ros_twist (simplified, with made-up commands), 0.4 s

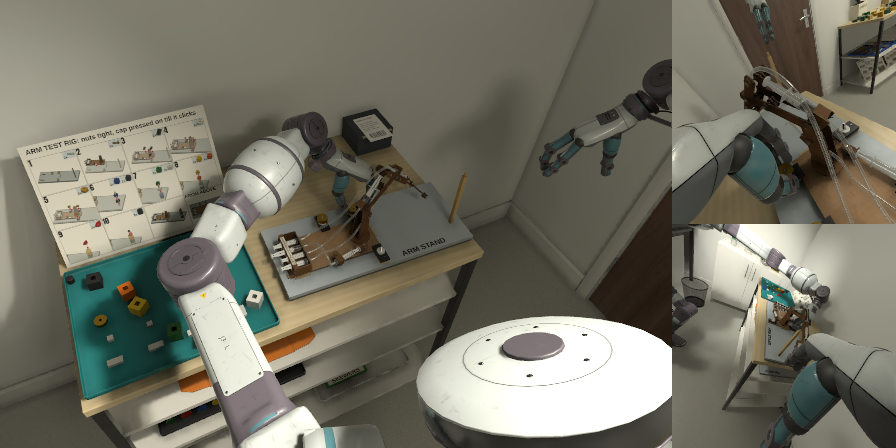R 805 -450 222, 0 1 -100, 9 100 1, 119, tips 21 -14 152, 30 130 154, 6 130 155. L 869 69 62, -19 -3 -98, -14 99 -1, 20, tips 27 -34 153, 33 -75 153, 9 -75 153. Base. Camera -36 240 1015, 66 -9 -75, -10 -99 4

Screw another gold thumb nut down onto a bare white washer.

right_twist: {linear: {x: 0.000, y: 0.000, z: 0.000}, angular: {x: 0.00, y: 0.00, z: 0.00}}
right_gripper: {position: 0.119}
right_thumb: {thumb_x: 0.000, thumb_y: 0.000, thumb_z: 0.000}
right_index: {index_x: 0.000, index_y: 0.000, index_z: 0.000}
right_middle: {middle_x: 0.000, middle_y: 0.000, middle_z: 0.000}
left_twist: {linear: {x: -0.002, y: 0.003, z: 0.000}, angular: {x: 0.00, y: 0.01, z: 1.36}}
left_gripper: {position: 0.022}
left_thumb: {thumb_x: 0.000, thumb_y: 0.003, thumb_z: 0.000}
left_index: {index_x: 0.000, index_y: -0.005, index_z: 0.000}
left_middle: {middle_x: 0.000, middle_y: -0.003, middle_z: 0.000}
cmd_vel: {linear: {x: 0.000, y: 0.000}, angular: {z: 0.000}}
